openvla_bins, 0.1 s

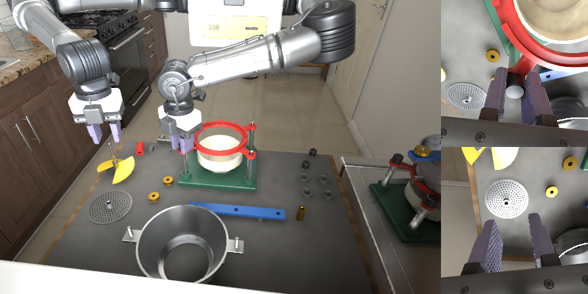R -263 -29 614, 0 79 61, 99 -9 11, 34. L -96 -7 675, 0 80 61, 80 36 -48, 21. Base. Camera 549, 0 -79 -61

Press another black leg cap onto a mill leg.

128 128 128 128 128 128 92 128 128 128 128 128 128 92 128 128 128
